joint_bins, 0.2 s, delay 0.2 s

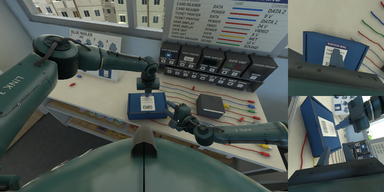R joints 56 55 -108 123 -39 -48 29, 432 -117 865, 82 46 -35, 41 -4 91, 40. L joints 90 0 -118 65 96 -63 67, 526 -18 849, 11 1 -99, 4 -100 -1, 0. Torso joints 413. Base. Head 0 50. Camera 106 0 1336, 64 0 -77, 0 -100 0

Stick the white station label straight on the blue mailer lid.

166 132 117 117 213 140 103 93 127 128 125 135 123 132 136 0 129 128 128 128 128 128
